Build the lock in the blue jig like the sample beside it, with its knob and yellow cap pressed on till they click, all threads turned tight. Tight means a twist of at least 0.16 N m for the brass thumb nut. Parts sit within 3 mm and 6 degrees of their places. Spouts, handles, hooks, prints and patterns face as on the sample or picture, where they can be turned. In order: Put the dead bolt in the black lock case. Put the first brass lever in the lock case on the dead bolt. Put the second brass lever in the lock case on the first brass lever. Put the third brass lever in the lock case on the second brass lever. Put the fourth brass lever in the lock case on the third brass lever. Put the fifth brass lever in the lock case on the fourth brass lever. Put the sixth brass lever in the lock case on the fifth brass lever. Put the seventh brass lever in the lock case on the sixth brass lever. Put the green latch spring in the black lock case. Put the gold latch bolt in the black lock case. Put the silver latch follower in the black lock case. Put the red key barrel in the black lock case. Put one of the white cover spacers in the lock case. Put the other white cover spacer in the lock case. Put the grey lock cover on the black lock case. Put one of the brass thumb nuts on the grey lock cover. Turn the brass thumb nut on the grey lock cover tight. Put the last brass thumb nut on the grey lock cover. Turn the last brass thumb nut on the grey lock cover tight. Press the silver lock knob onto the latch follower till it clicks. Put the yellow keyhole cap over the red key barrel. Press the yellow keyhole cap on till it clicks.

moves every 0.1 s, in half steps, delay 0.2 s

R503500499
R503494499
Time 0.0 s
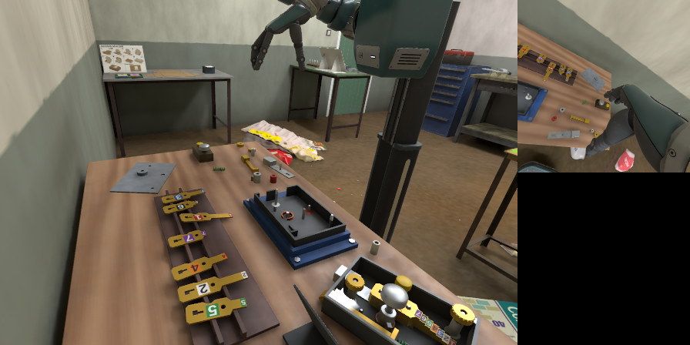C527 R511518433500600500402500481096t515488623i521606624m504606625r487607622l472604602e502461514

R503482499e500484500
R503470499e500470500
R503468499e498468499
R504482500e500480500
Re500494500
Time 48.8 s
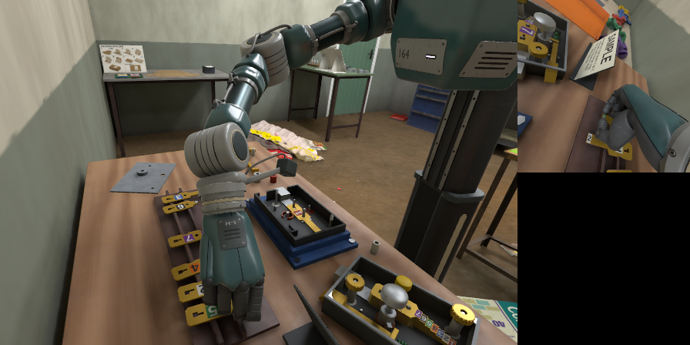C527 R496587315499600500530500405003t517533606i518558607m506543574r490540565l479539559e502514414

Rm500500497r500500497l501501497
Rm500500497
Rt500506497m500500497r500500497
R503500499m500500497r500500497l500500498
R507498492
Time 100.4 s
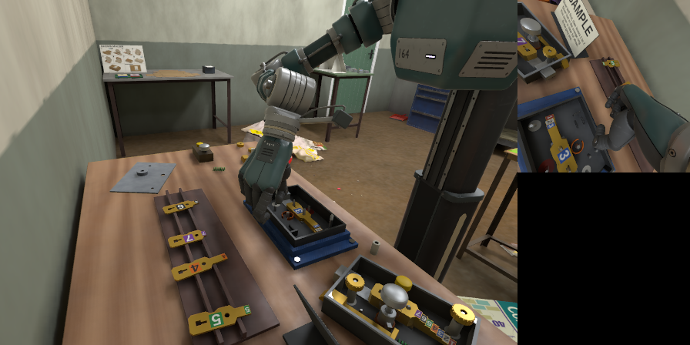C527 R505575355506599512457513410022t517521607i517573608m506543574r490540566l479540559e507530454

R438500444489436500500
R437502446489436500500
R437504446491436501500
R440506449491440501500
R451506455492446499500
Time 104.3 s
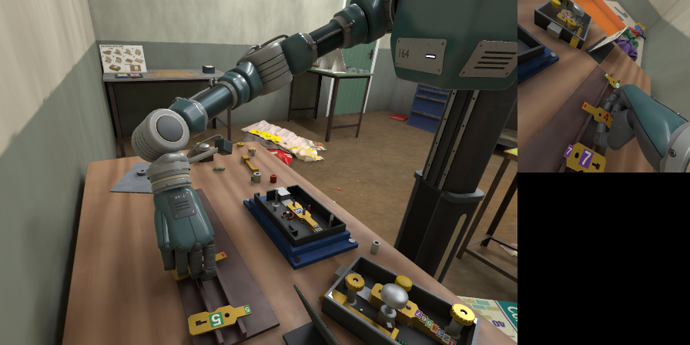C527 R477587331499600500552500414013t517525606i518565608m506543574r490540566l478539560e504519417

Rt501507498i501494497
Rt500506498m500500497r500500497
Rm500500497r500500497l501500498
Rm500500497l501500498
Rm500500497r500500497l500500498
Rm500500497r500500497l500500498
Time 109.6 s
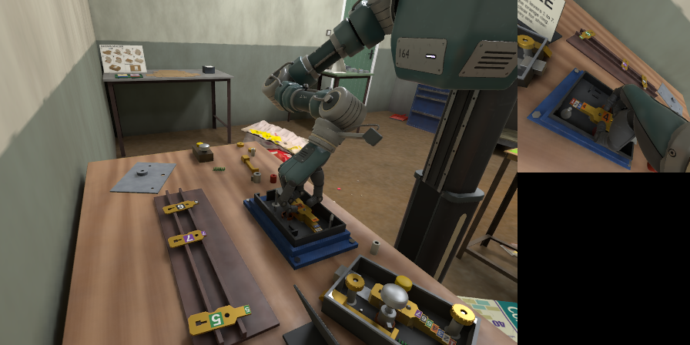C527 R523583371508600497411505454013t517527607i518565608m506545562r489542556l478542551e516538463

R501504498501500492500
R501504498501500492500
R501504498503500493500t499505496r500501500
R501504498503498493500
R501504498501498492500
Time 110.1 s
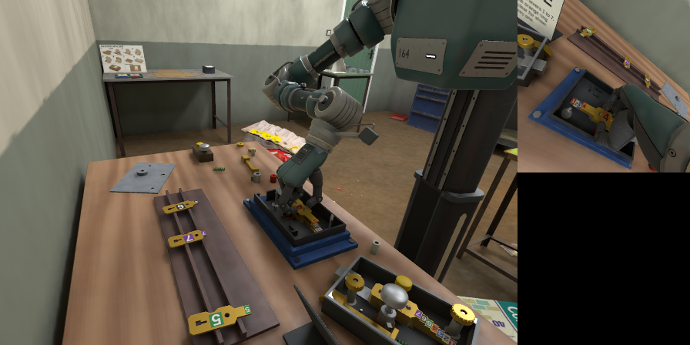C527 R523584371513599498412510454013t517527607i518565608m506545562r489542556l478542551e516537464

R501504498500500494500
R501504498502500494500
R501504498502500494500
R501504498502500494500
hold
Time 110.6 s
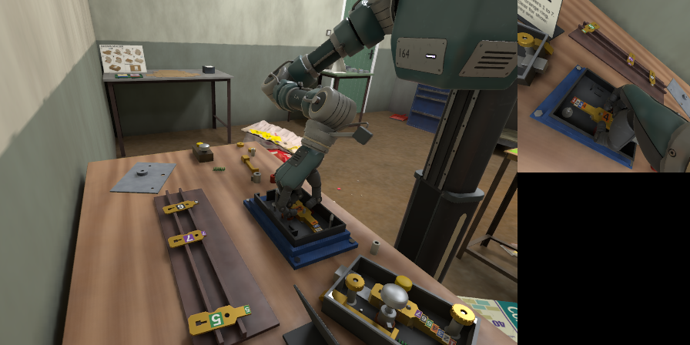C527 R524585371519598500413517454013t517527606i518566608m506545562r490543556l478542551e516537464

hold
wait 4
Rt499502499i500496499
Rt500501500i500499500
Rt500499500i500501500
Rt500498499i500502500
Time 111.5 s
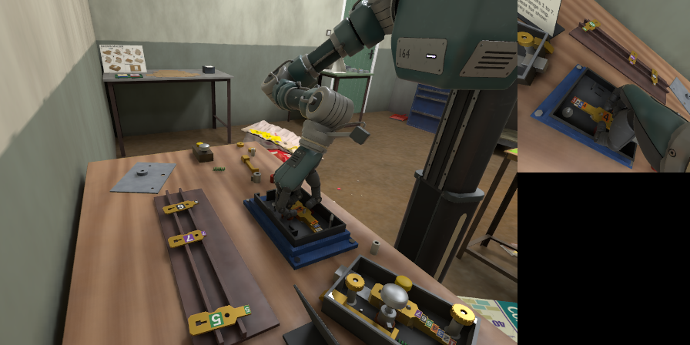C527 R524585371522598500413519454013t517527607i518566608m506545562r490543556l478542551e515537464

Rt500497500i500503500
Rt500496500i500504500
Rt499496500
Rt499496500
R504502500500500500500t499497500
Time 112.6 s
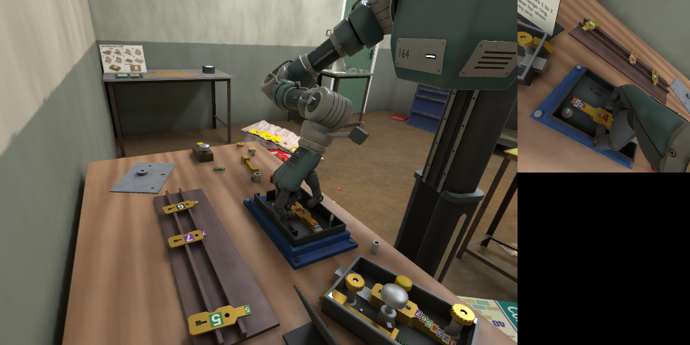C527 R523585370522597501414520454022t516521606i518570608m506545562r490543556l478542551e515537463

R495458485499492502500t500500501i499502500m500498508r500498507l500498504
R487464472499484502500t500502500m500500506l501498503
R476472450500470506500m500500505r500500503l501498503e464470465
R468478432499456508500r500500502l501499503
R459486418499446508500t500501500m500500502r500500502
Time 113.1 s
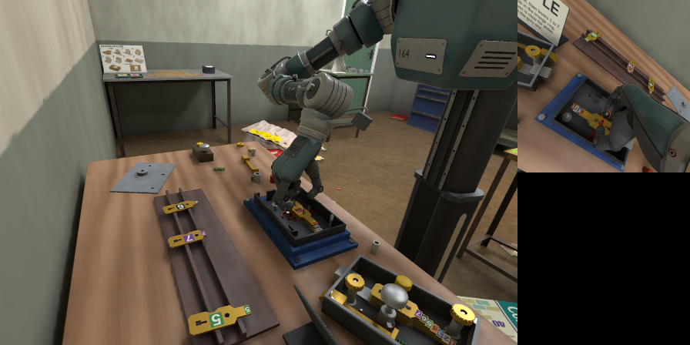C527 R522578367521598502417519447023t516520607i517573608m506543571r490541563l478539556e513534461

R455490412497442507500
R453494409495442509500r500500502l500501501
R453496409495442509500r500499501
R453500409493440508500l500501501
R453502409493440508500e482464435
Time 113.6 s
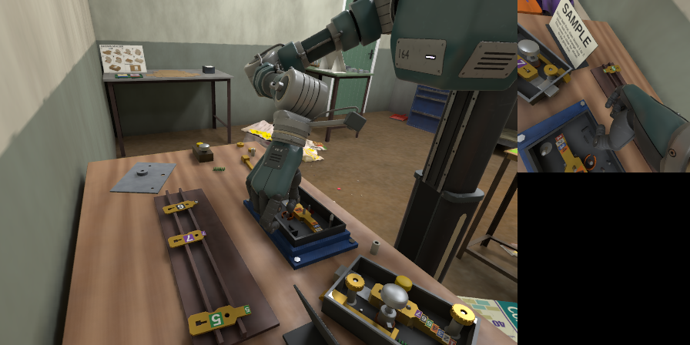C527 R512575349513599508445514418022t516521607i517573608m506543574r490541565l479538558e504525448

R453504409491440507500
R453504409489440506500
R455506412490442505500
R455506416490444505500
R460506427492450503500
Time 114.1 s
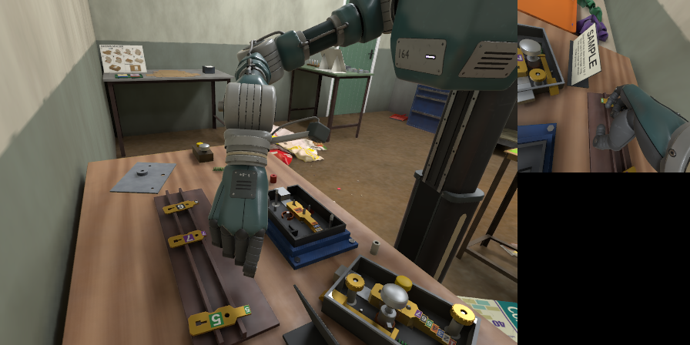C527 R498576324502600505498505400022t516521607i517573608m506543574r490540566l478539559e500518430

R469508441492460503500
R482520463495474502500
R492532482497486501500
R498532495499494502500
R500522500
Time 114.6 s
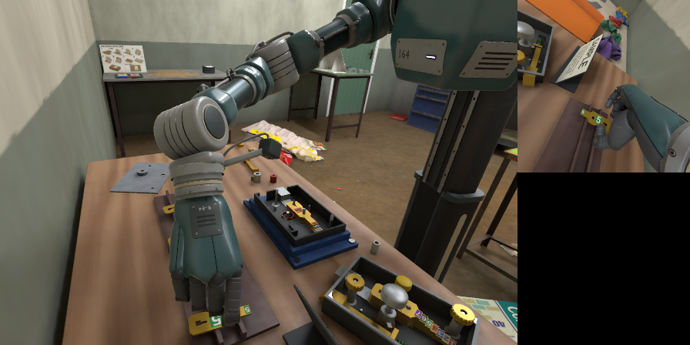C527 R490578309500600501531501405022t516521607i517573608m506543574r490540566l478539559e506517408

R502510501
R501504503
hold
hold
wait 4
R503498503
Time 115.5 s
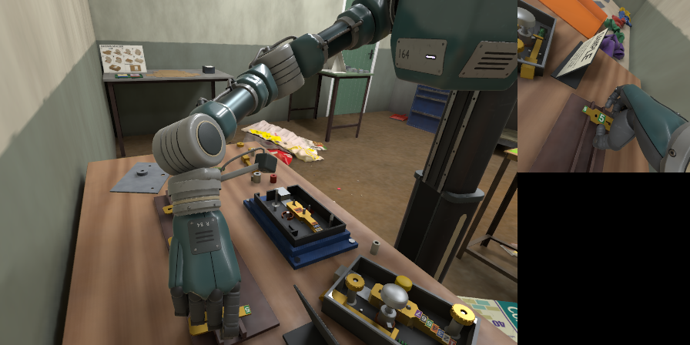C527 R489583309499600500533501406022t516521607i517573608m506543574r490540566l478539559e509520405

hold
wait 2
R502512501498498499500
R502524501
R504528501
R503518499
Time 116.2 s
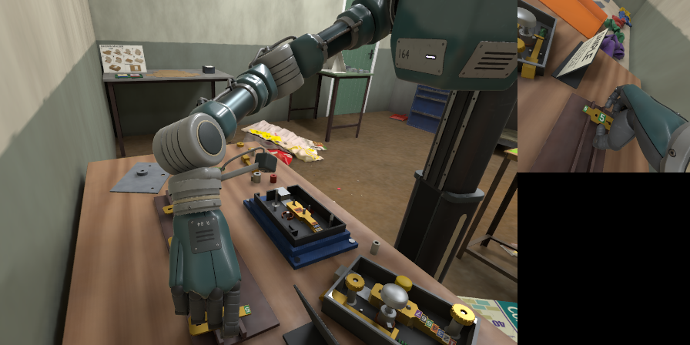C527 R489583309499600500534500406022t516521607i517573608m506543574r490540566l478539559e509520405

R502510501
R502504501500498500500
hold
hold
hold
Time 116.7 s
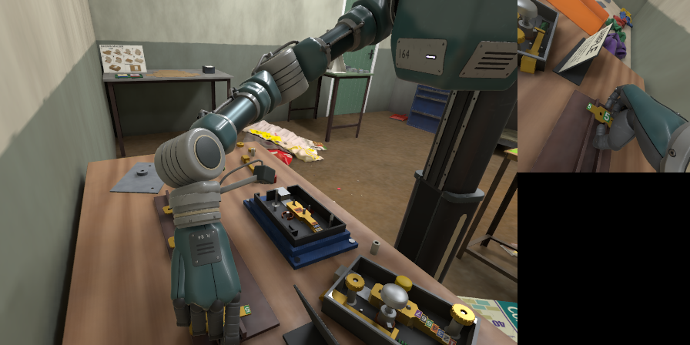C527 R489588309499600499534500406021t516521607i517572607m506543574r490540566l478539559e511522404

Rt501505500i500496501
hold
Ri501495501
Ri501495500
R501502503t500502500i500495500
Rt500500499i499500500
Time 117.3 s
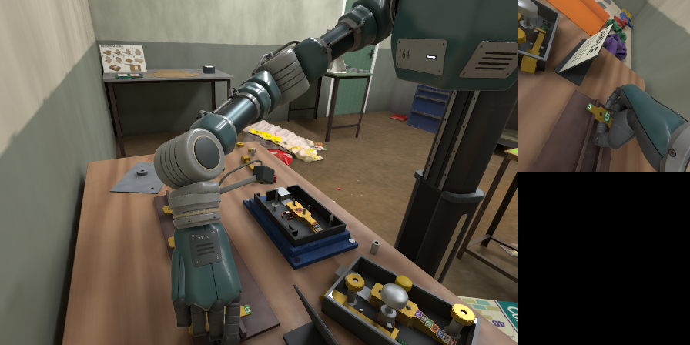C527 R489588309500600499535499406016t517525607i517569608m506543574r490540566l478539559e511522403

Ri500498499
Rt500503498i501496498m500500497r500500497l501500498
Rt500501499i500497499
Rt500503499i500496499m500500497r500500497l501500497
Rt500502500m500500497r500500497
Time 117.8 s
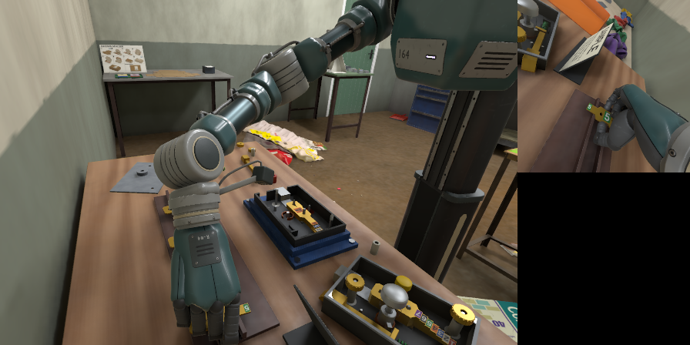C527 R489588309499600500535500406013t517526606i518565607m506543573r490540564l479539558e511522404

Rm500500497l500500498
Rm500500497r500501497l500500498
R502496501
R504480501m500501498l500501498
R505464504500502500500r500501499
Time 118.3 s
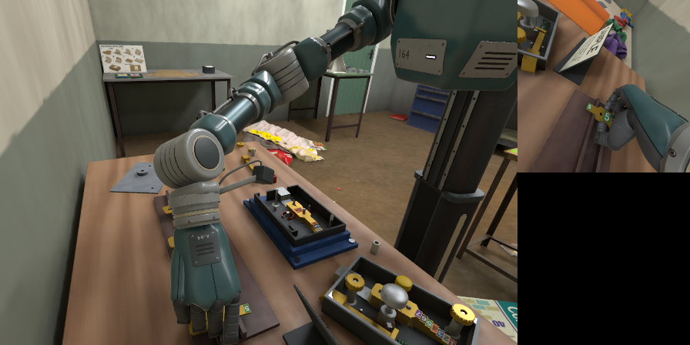C527 R489588309499600500535500406012t517527606i517565608m506543568r490540560l479540555e511522404

R509460514500510500500e473484537
R516466532502520501500r500501499
R529476554503536499500
R541482572503548499500t500502499i501496499
R552484587503556497500t500502498m500500499e481516615
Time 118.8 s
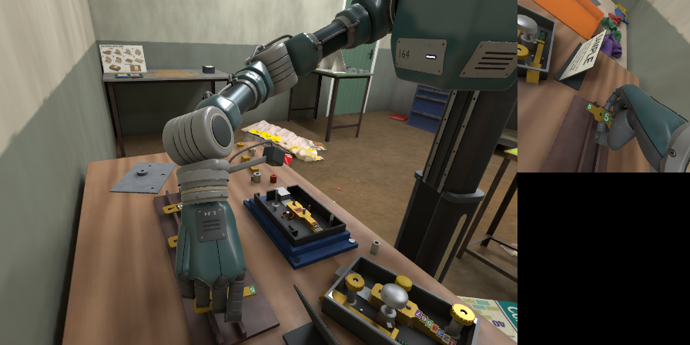C527 R491581311499600500529500404012t517527607i517565608m506544566r490541559l478541553e506519411

R558482593503562497500e500534611
R560484596503566497500
R558484595503566499500m500500501
R558488595503566497500t500502499r500500501l500500501
R558492595503568497500
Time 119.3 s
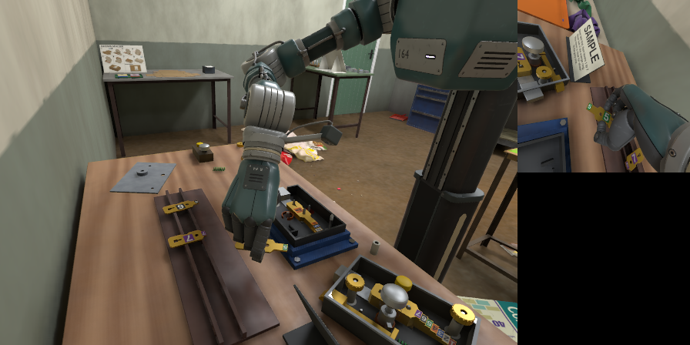C527 R504577335501600502475502403012t517527606i518565608m506544566r490542559l478541553e502524438

R558498595503568497500
R558500595503566497500
R552500587503562497500
R547502578503554497500e537534531
R536512557503540497500e530524522
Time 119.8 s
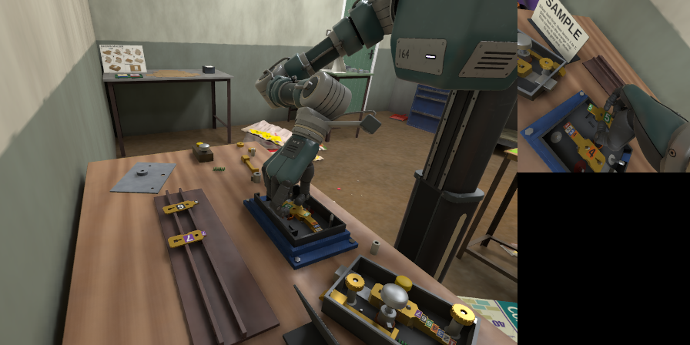C527 R517575360505600501427504432012t517528607i518565608m506544567r490542560l478541554e511535456

R526522538503528497500e524518516
R515524517m500499501
R507522505m500499500
Rt500501499m500500499r500500499l501500499
R503506499
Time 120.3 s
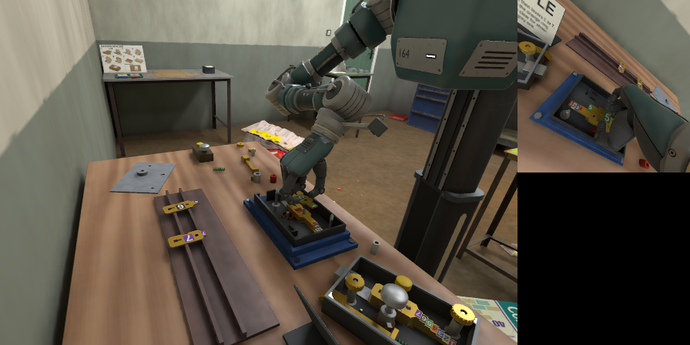C527 R524579371507600500411506454012t517528607i518565608m506544567r490542560l478541554e519541462

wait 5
R501500496
hold
hold
hold
R504504495505502504500
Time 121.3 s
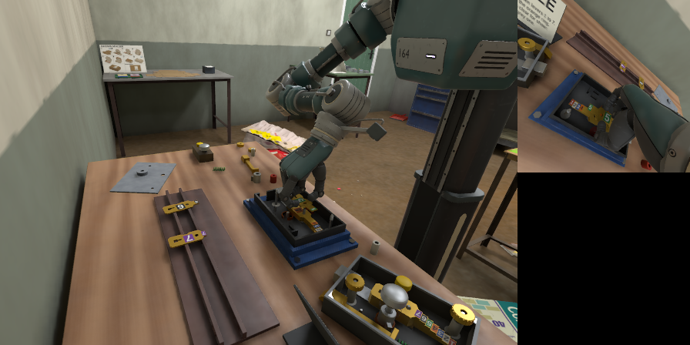C527 R524580371507600500412506454012t517527607i518565608m506544566r490541559l479541553e519542462

R505506493509502505500
R505508491
R501506496
R503508499
R502510501
R503510499
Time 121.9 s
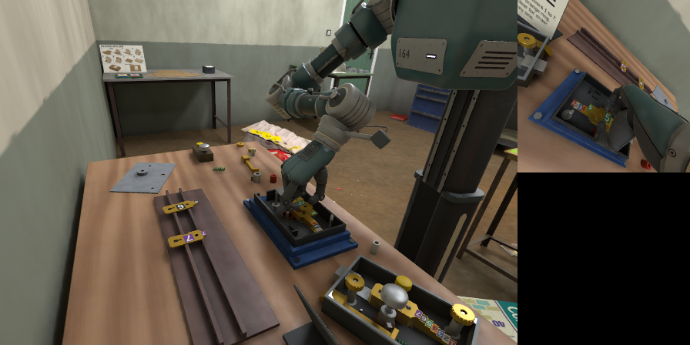C527 R524581370505600504411506455012t517527607i518565608m506544566r490541559l479541553e519543459

hold
R503504497
hold
hold
Rt501501499i500496498
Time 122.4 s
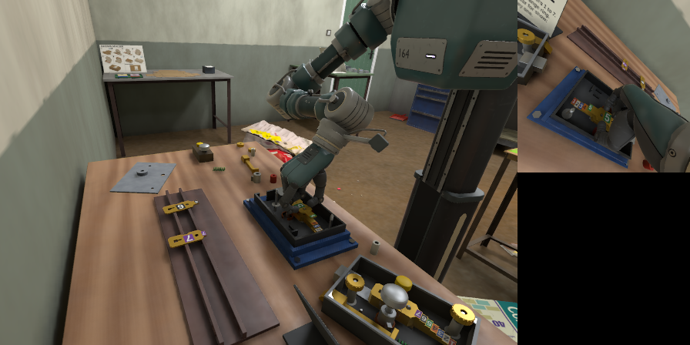C527 R524583370505600504411506455012t517527607i518565608m506544566r490541559l479541553e520543459

hold
hold
R501500496503502499500t501502499
R501502496504502495500
R501504496505500493500m500500501r500500501l500500501
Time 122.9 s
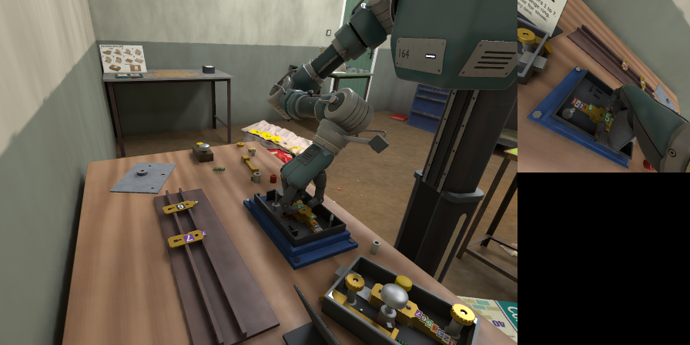C527 R524583370505600504411506455012t517527607i517565608m506544566r490541559l479541553e520543459

R501506498503500493500
R501506498503502493500
R503506499503502493500m500500499r499501499l500500499
R503504499t500501499
R503504499503500499500
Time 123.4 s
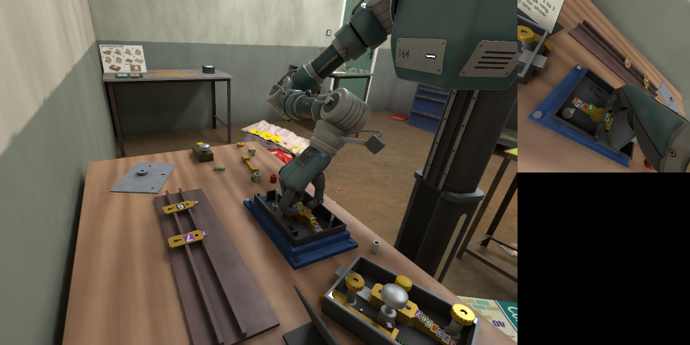C527 R524584370509599506411511456012t517527607i517565608m506544567r490541560l479541554e520543458

Rr500500499
Rt500502499
hold
Rm500500501r500500501l501500501
hold
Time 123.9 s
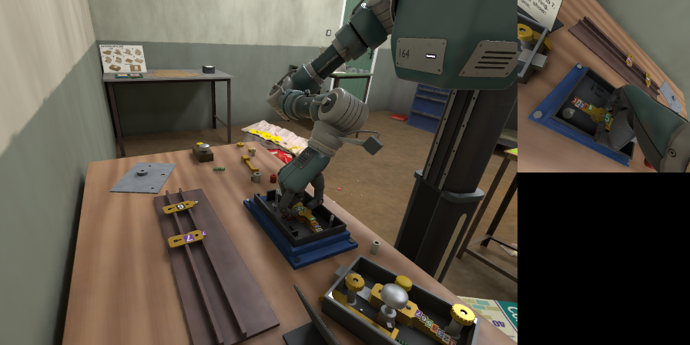C527 R524585370512599508411515456012t517527607i518564607m506544566r490542558l478540553e520543457

hold
Rt500501499i500498499
Rt500500499i500499500m500500499r500500499l500500499
Rt500499500i500501500
Rt500498500i500502500
Rt500497500i500503500
